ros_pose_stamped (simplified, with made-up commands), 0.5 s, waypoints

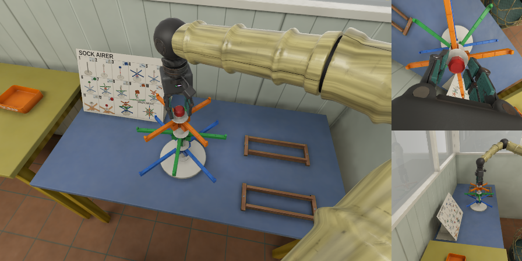R 694 -143 1063, 0 0 -100, -48 88 0, 44. Camera 273 -302 1552, 58 14 -80, 25 -97 1
pose: {position: {x: 0.6936, y: -0.1426, z: 1.0628}, orientation: {x: -0.247, y: 0.969, z: -0.002, w: 0.000}}
gripper: {position: 0.0444}

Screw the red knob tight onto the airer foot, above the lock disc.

pose: {position: {x: 0.6931, y: -0.1430, z: 1.0623}, orientation: {x: -0.318, y: 0.948, z: -0.001, w: -0.001}}
gripper: {position: 0.0044}
